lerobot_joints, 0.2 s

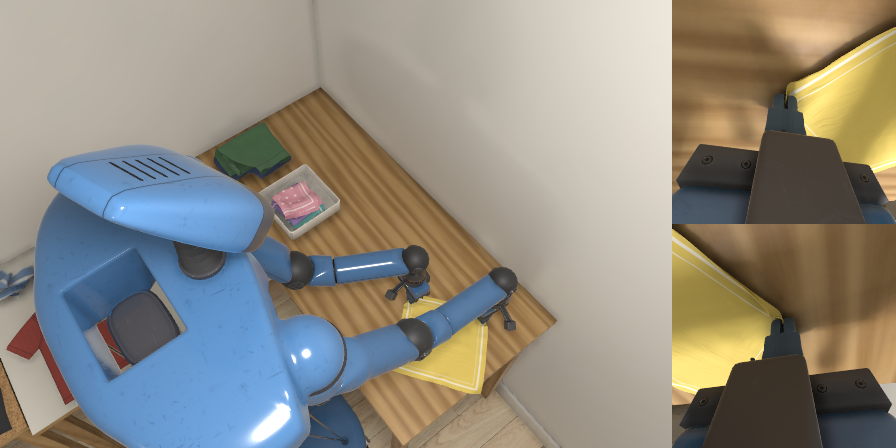R joints 1 39 42 0 -86 -85, 632 -222 813, -7 1 -100, 99 -10 -7, 2. L joints -30 24 68 3 -91 23, 512 -50 813, 0 -6 -100, -13 -99 6, 2. Torso joints 711. Base. Camera -26 -516 2378, 28 44 -85, 80 -60 -5
{"right_j1.pos": 0.8, "right_j2.pos": 39.3, "right_j3.pos": 42.4, "right_j4.pos": 0.3, "right_j5.pos": -85.6, "right_j6.pos": -85.1, "right_grip.pos": 2, "left_j1.pos": -30.2, "left_j2.pos": 24.2, "left_j3.pos": 68.3, "left_j4.pos": 3.1, "left_j5.pos": -90.9, "left_j6.pos": 22.7, "left_grip.pos": 2, "t1.pos": 711.2, "forward.pos": 0.0, "left.pos": 0.0, "turn_left.pos": 0.0}

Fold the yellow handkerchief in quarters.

{"right_j1.pos": 0.8, "right_j2.pos": 39.2, "right_j3.pos": 42.4, "right_j4.pos": 0.4, "right_j5.pos": -85.5, "right_j6.pos": -85.1, "right_grip.pos": 4, "left_j1.pos": -30.3, "left_j2.pos": 24.2, "left_j3.pos": 67.8, "left_j4.pos": 3.1, "left_j5.pos": -90.6, "left_j6.pos": 22.7, "left_grip.pos": 6, "t1.pos": 710.9, "forward.pos": -0.1, "left.pos": -0.1, "turn_left.pos": 0.0}
